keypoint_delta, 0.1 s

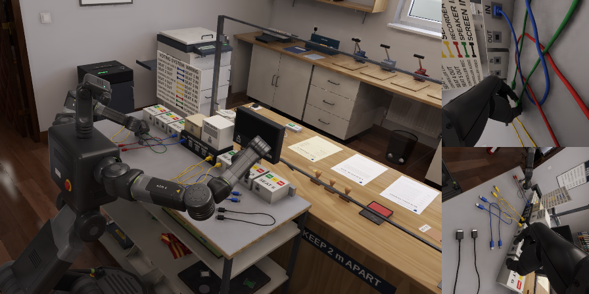R 166 869 1331, 25 94 23, -67 0 74, 21, tips 15 22 124, 15 72 125, 7 44 75, -10 40 66, -21 39 59. L -383 1068 1967, -47 70 54, -75 0 -66, 0, tips 15 -35 124, 16 -57 126, 6 -44 69, -10 -40 61, -21 -40 55. Base. Camera 1941, 4 49 87, 100 -9 0

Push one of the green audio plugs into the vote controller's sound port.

R500500500497500503503500497t500500500i500500500m500500500r500500500l500500499 L500500500502500502496500496t501494498i501507497m500500497r500500498l500500498 B500500500
